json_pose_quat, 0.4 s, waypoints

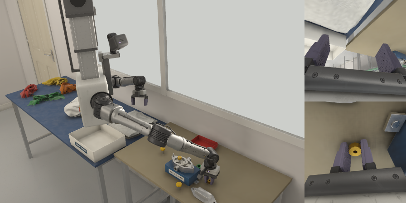R 563 -531 15, 0 0 -100, -70 72 0, 23. L 326 221 190, -13 -32 -94, 79 -61 9, 94. Base. Camera -3 -1705 1173, 19 87 -45, 97 -25 -6
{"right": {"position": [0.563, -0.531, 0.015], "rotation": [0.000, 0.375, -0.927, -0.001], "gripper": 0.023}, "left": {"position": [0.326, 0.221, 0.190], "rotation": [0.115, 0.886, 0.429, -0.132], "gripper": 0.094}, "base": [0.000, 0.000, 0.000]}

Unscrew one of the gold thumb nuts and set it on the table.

{"right": {"position": [0.563, -0.531, 0.014], "gripper": 0.036}, "left": {"position": [0.326, 0.220, 0.190]}}
